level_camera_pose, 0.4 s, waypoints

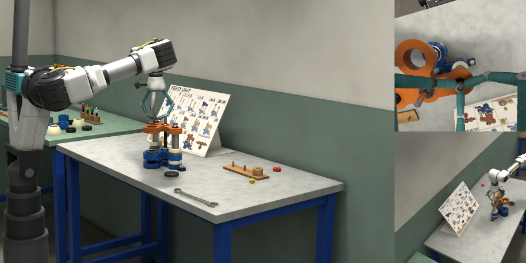R -166 487 2449, 0 100 0, 12 0 99, 15, tips 0 -14 166, 12 7 166, -12 7 167. Base. Camera 644, 0 21 98, 100 -1 0
R458622862500600500512500599015t500500500i500500500m500500500 B500500500

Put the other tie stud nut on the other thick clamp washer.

R458622862500600499587501549000t500502499i497499499m503497498
